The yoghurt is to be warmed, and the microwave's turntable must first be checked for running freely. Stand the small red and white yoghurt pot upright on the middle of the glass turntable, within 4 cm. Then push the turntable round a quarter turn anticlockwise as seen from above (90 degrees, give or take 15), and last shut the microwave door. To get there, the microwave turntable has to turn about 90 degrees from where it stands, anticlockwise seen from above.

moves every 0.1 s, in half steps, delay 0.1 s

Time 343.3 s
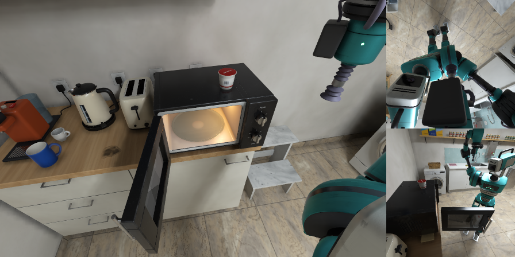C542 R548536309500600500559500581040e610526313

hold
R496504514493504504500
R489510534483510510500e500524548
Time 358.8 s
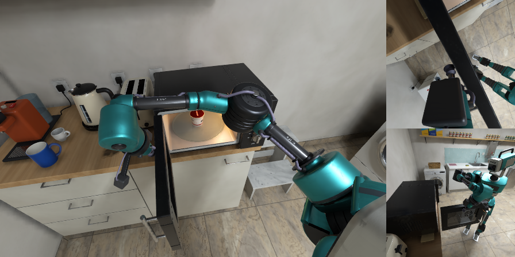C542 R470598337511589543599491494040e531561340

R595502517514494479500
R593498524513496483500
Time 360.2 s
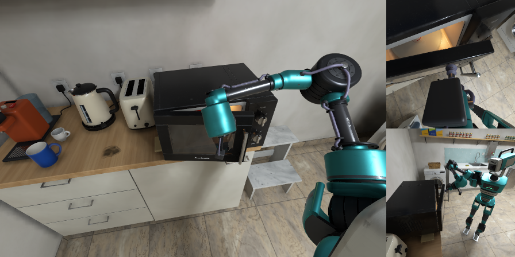C542 R527598370526562574596476486040e581554353

R517500536509502504500e528534512
R513500528507500504500e525530509
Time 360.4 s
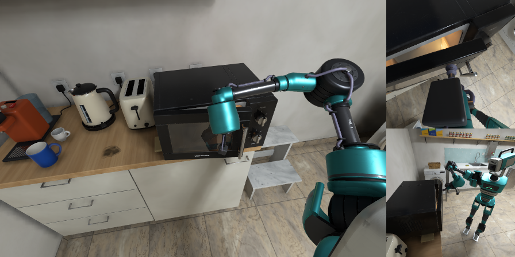C542 R529598374525560576597479484040e585558355

R512500524507500504500
R510500523507500504500
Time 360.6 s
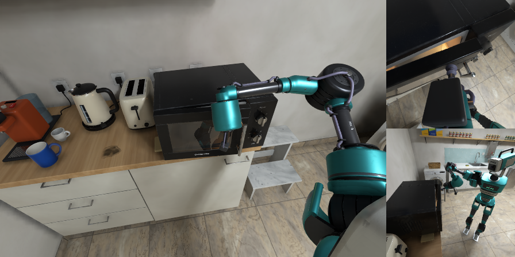C542 R531598378525558578597481484040e588562356

R508500523505500503500
R507500522504500501500e512516503
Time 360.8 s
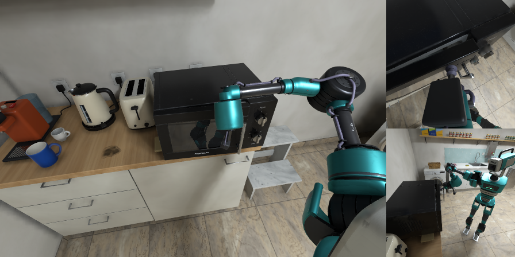C542 R532598380524556579597483483040e590563356

R502500525e507516504
R499500527e505512503
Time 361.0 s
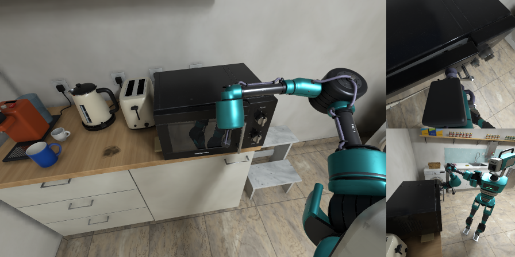C542 R533598382523555580597484483040e591565356

R498500531
R497500534501502502500
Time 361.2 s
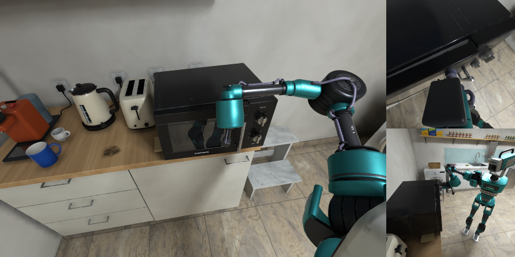C542 R533598382523555580597483483040e591566357

R500500533
hold
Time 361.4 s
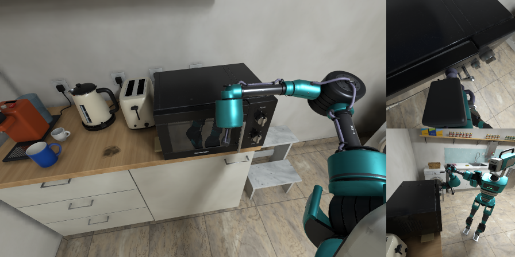C542 R532598384523554581597483483040e591566357

hold
hold
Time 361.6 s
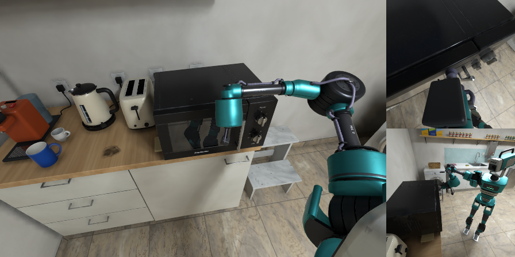C542 R532598384523554581597484483040e591566357

R498504499495502503500
R491508473493500502500
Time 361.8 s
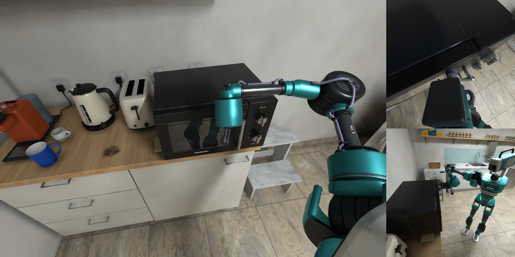C542 R532598384523554581597484483040e591566357

R471520445487498501500
R452526430481496501500
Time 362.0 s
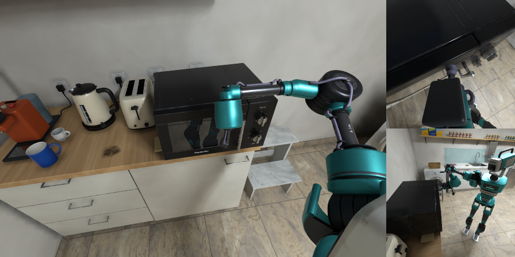C542 R531599380522557579597484484040e590566357

R440532428477494502500
R432536435476492504500
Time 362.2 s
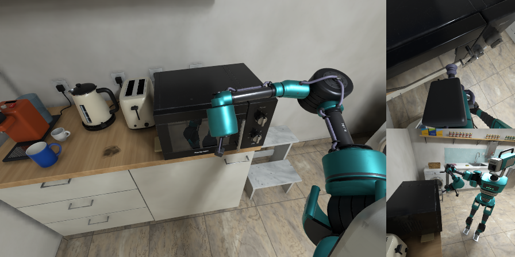C542 R525602372521563575598484487040e584564357

R429536440476492504500e427484493
R432534445474492504500e433482488
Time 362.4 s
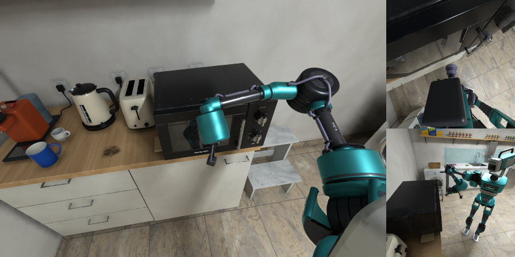C542 R517606365517570570598484492040e576564357

R441528456479494503500e443490489
R457522468485496502500
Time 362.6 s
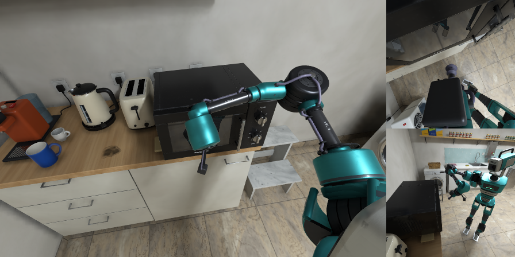C542 R509610359515576563599484496040e568561356

R475512483491496502500
hold
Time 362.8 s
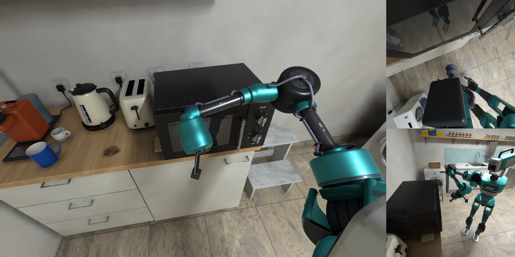C542 R505612356514579560599485497040e563561355

hold
hold
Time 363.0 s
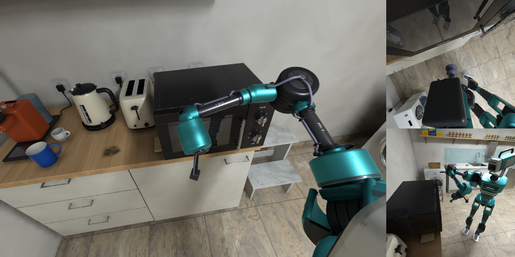C542 R505612356513579559599485498040e562561355

hold
hold
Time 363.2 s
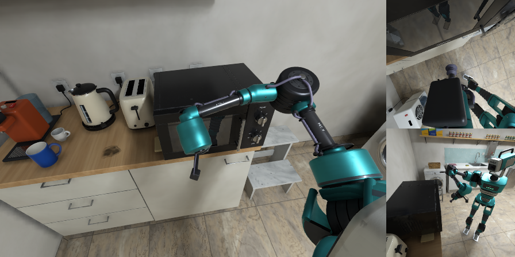C542 R505612356513579559599485498040e562562355

hold
hold
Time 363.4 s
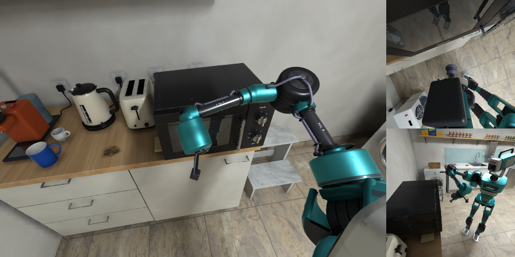C542 R505612356513579559599485498040e562562355

hold
hold
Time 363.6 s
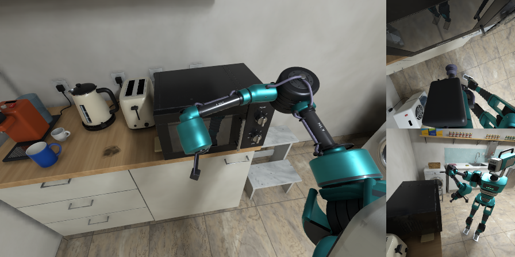C542 R505612356513579559599485498040e562562355

hold
hold
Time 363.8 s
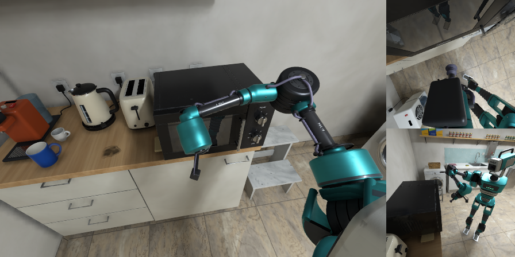C542 R505612356513579559599485498040e562562355

done
